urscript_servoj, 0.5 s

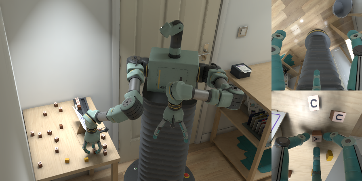R joints 89 -10 125 117 90 70 37, 343 -405 29, 0 0 -100, 98 18 0, 37, tips 0 -27 146, 23 13 146, -23 13 147. L joints 103 14 -81 89 -123 128 -29, 487 21 358, 0 0 -100, 50 -87 0, 142, tips 0 82 147, 71 -41 147, -71 -41 147. Torso joints 417. Base. Camera 1648 -18 1361, -82 -10 -56, -14 99 4
servoj([1.5450, -0.1773, 2.1813, 2.0448, 1.5716, 1.2265, 0.6541]) # right
rq_move(189) # right
set_thumb([0.000, -0.027, 0.146]) # right
set_index([0.023, 0.013, 0.146]) # right
set_middle([-0.023, 0.013, 0.147]) # right
servoj([1.8039, 0.2494, -1.4094, 1.5449, -2.1487, 2.2421, -0.5109]) # left
rq_move(0) # left
set_thumb([0.000, 0.082, 0.147]) # left
set_index([0.071, -0.041, 0.147]) # left
set_middle([-0.071, -0.041, 0.147]) # left
set_torso([0.417])
set_base([0.000, 0.000, 0.0000])

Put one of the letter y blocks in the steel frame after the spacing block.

rq_move(208) # right
set_thumb([0.000, -0.018, 0.146]) # right
set_index([0.015, 0.009, 0.146]) # right
set_base([0.000, 0.000, 0.0004])
